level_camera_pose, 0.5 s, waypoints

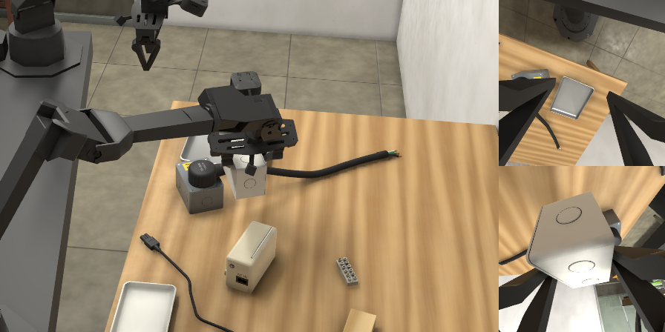R 26 877 1213, -12 84 53, -97 1 -25, 55. L -166 802 1444, -1 100 3, -3 -3 100, 66. Camera 1035, 2 59 81, 100 -4 0
R507719553488584553403501475055 L458700611499600503497497600066

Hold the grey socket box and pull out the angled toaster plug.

R491725542464585539429502430045
